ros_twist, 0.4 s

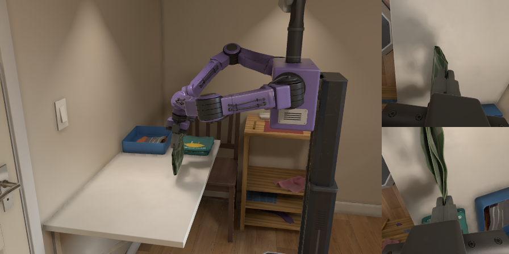R 543 -100 961, 17 0 -99, 99 1 17, 4. L 542 77 961, 17 0 -98, 98 1 17, 4. Base. Camera 148 1510 1526, 21 -93 -31, -98 -22 0

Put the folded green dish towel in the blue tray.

right_twist: {linear: {x: 0.052, y: -0.025, z: -0.037}, angular: {x: 0.01, y: -0.04, z: -0.02}}
right_gripper: {position: 0.002}
left_twist: {linear: {x: 0.057, y: -0.024, z: -0.037}, angular: {x: -0.01, y: -0.04, z: -0.02}}
left_gripper: {position: 0.000}
cmd_vel: {linear: {x: 0.000, y: 0.000}, angular: {z: 0.000}}
